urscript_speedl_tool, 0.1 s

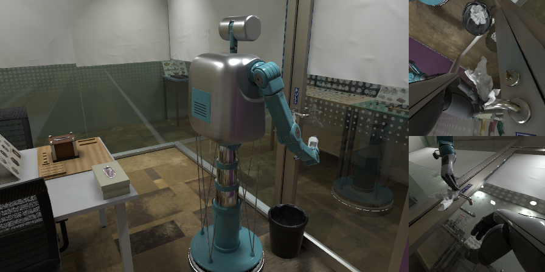R 641 655 1635, 37 50 78, 22 -87 45, 30, tips 15 24 124, 24 69 126, 7 70 125. L 558 508 1859, 96 -3 29, -19 -82 54, 0, tips 13 -43 124, 21 -51 126, 4 -52 126. Base. Camera 1517, -1 34 94, 100 2 0

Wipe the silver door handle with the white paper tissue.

speedl(in_tool([0.000, 0.000, 0.000, 0.00, 0.00, 0.00]), a=5) # right
rq_move(175) # right
set_thumb([0.000, 0.000, 0.000]) # right
set_index([0.000, 0.000, 0.000]) # right
set_middle([0.000, 0.000, 0.000]) # right
speedl(in_tool([-0.101, -0.076, 0.026, 0.00, 0.00, 0.00]), a=5) # left
rq_move(255) # left
set_thumb([0.000, 0.000, 0.000]) # left
set_index([0.000, 0.000, 0.000]) # left
set_middle([0.000, 0.000, 0.000]) # left
set_base([0.000, 0.000, 0.00])
